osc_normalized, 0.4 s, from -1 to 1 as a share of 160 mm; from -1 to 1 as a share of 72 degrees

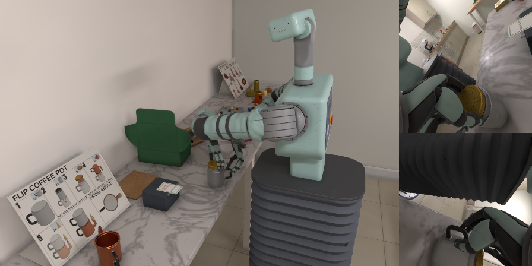R 316 -87 61, 46 52 -72, -75 66 0, 21, tips 13 23 104, 18 57 106, 3 56 105. L 368 -41 103, -5 -3 -100, 75 -66 -2, 60, tips 14 -4 105, 17 -77 105, 2 -76 105. Base. Camera -120 1182 832, 38 -83 -40, -91 -40 -3

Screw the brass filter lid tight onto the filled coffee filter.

[0.000, 0.000, 0.000, 0.000, 0.000, 0.000, 0.49, 0.000, 0.000, 0.000, 0.000, 0.000, 0.000, 0.000, 0.000, 0.000, -0.009, -0.001, 0.005, -0.004, -0.002, -0.647, -0.12, 0.000, 0.000, 0.000, 0.000, 0.000, 0.000, 0.000, 0.000, 0.000, 0.000, 0.000, 0.000]
